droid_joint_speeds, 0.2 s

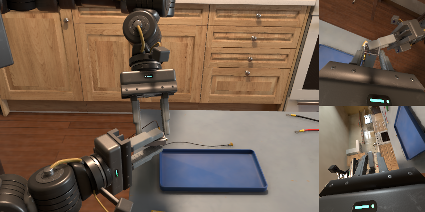R joints 78 -7 -123 48 37 23 -167, 628 236 185, 9 100 0, 0 0 -100, 28. L joints 81 52 -69 111 -65 -15 107, 610 246 197, 55 -38 -74, -57 -82 0, 44. Torso joints 696. Camera 972 -104 582, -59 60 -54, 71 71 2

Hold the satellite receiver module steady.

[0.00, 0.00, 0.00, 0.01, 0.00, -0.01, 0.00, 0.75, 0.00, 0.00, 0.00, 0.01, 0.00, 0.00, 0.00, 0.69, 0.000]
